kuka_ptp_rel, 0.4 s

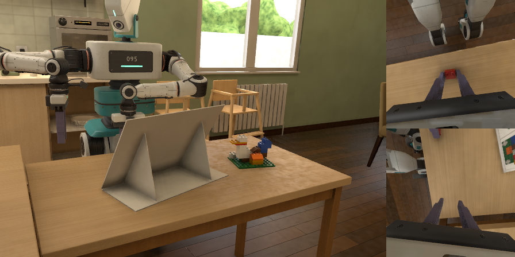R joints 97 78 -99 126 -89 88 -30, 350 -333 118, 0 0 -100, 97 -22 0, 46. L joints 74 1 -95 100 -106 88 -82, 314 -71 19, 0 0 -100, 4 100 0, 37. Torso joints 275. Base. Camera 1598 -479 482, -84 47 -26, 48 88 4

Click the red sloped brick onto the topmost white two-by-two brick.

L: PTP_REL {A1 0.56, A2 -0.01, A3 0.58, A4 0.40, A5 0.63, A6 0.55, A7 0.19}
L: GRIP(0.0)
